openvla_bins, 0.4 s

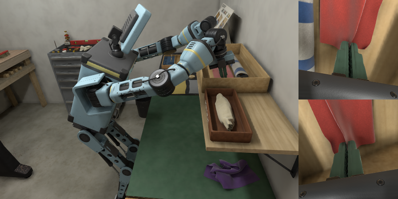R 361 -101 969, 34 83 45, 92 -21 -31, 2. L 393 -237 1186, 35 82 45, -92 21 34, 2. Base. Camera 833, -8 -85 -52

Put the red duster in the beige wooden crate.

120 136 134 130 120 140 0 120 136 134 130 120 140 3 128 128 128
